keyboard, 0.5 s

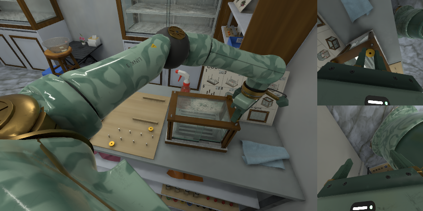R 158 875 -284, 1 100 1, -91 1 42, 110. L 304 425 364, 0 100 1, -78 0 -62, 24. Base. Camera 1516, 0 71 71, 100 0 0

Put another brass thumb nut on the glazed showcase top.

L> d5 f9 s10 x8
